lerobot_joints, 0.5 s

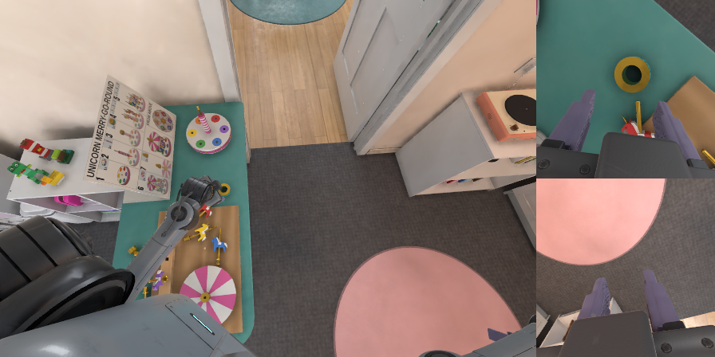R joints 31 19 37 56 63 -84 50, 437 -640 123, 6 -4 -100, -45 89 -6, 42. L joints -32 3 7 121 9 -74 -35, 300 346 82, 26 17 -95, -35 -90 -26, 70. Torso joints 593. Base. Head 35 69. Camera 206 32 881, 30 21 -93, 58 -82 0
{"right_j1.pos": 31.5, "right_j2.pos": 18.6, "right_j3.pos": 37.0, "right_j4.pos": 55.7, "right_j5.pos": 63.0, "right_j6.pos": -84.2, "right_j7.pos": 49.6, "right_grip.pos": 44, "left_j1.pos": -31.7, "left_j2.pos": 2.8, "left_j3.pos": 7.3, "left_j4.pos": 121.0, "left_j5.pos": 8.8, "left_j6.pos": -73.6, "left_j7.pos": -35.2, "left_grip.pos": 74, "t1.pos": 593.5, "forward.pos": 0.0, "left.pos": 0.0, "turn_left.pos": 0.0, "pan.pos": 35.2, "tilt.pos": 68.8}

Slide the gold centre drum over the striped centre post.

{"right_j1.pos": 31.5, "right_j2.pos": 18.7, "right_j3.pos": 36.9, "right_j4.pos": 55.8, "right_j5.pos": 63.1, "right_j6.pos": -84.3, "right_j7.pos": 49.6, "right_grip.pos": 44, "left_j1.pos": -34.5, "left_j2.pos": 31.7, "left_j3.pos": -19.4, "left_j4.pos": 120.1, "left_j5.pos": 32.5, "left_j6.pos": -58.7, "left_j7.pos": -59.3, "left_grip.pos": 74, "t1.pos": 592.9, "forward.pos": 0.0, "left.pos": 0.0, "turn_left.pos": 0.0, "pan.pos": 35.2, "tilt.pos": 68.8}
